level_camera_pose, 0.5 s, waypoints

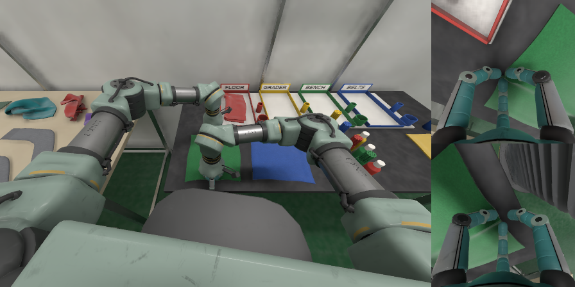R -14 547 238, -1 100 -8, -86 -5 -51, 18, tips 0 -20 144, 15 9 145, -13 7 143. L -13 548 493, 0 100 9, 87 4 -49, 10, tips 0 14 142, 11 -6 142, -11 -6 142. Base. Head 8 52. Camera 1381, 0 79 61, 100 0 0
R497637309499600492414495449018t500500500i500500500m500500500 L497637373500600509587504451010t500500500i500500500m500500500 B500500500 E500500

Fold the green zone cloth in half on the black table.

R497638311499600492414495449027t500489501i470483491m527485493 L496638372500600508587504451016t500505504i504497504m499500505 B500500501
